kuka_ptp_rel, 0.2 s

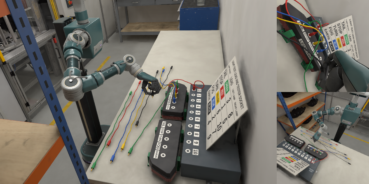R joints 50 64 -60 125 21 -80 40, 532 -272 119, 21 -46 -86, 97 18 14, 2, tips 17 34 107, 19 57 108, 7 45 63, -10 43 56, -22 42 51. Torso joints 715. Base. Camera 776 -1198 788, -28 79 -55, 96 27 -10

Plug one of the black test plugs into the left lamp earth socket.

PTP_REL {A1 1.72, A2 0.72, A3 6.05, A4 -2.97, A5 8.83, A6 1.95, A7 5.18}
GRIP(0.0)
SET_thumb({thumb_x 0.0, thumb_y -4.1, thumb_z 3.0})
SET_index({index_x -0.2, index_y 3.9, index_z 3.0})
SET_ring({ring_x 0.3, ring_y 0.8, ring_z -0.9})
